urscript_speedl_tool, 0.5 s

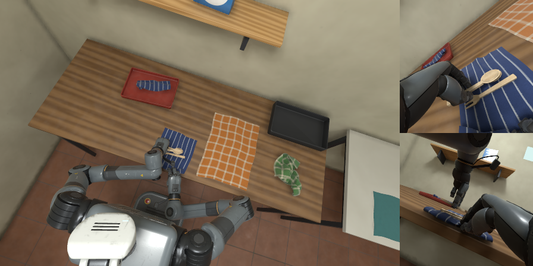R -38 1124 170, -18 65 74, 18 -72 67, 0, tips 15 38 125, 24 50 125, 6 50 125, -14 42 56. L -71 1095 285, 1 100 0, -18 0 -98, 7, tips 17 -35 124, 25 -59 125, 6 -59 125, -13 -41 59. Base. Camera 1146, 11 94 33, 99 -11 0

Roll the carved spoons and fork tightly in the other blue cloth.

speedl(in_tool([0.000, 0.000, 0.000, 0.00, 0.00, 0.00]), a=5) # right
rq_move(255) # right
set_thumb([0.000, 0.000, 0.000]) # right
set_index([0.000, 0.000, 0.000]) # right
set_middle([0.000, 0.000, 0.000]) # right
set_ring([0.000, 0.000, 0.000]) # right
speedl(in_tool([0.017, 0.029, 0.009, 0.00, 0.06, 0.23]), a=5) # left
rq_move(255) # left
set_thumb([0.000, 0.000, 0.000]) # left
set_index([0.000, 0.000, 0.000]) # left
set_middle([0.000, 0.000, 0.000]) # left
set_ring([0.000, 0.000, 0.000]) # left
set_base([0.000, 0.000, 0.000])
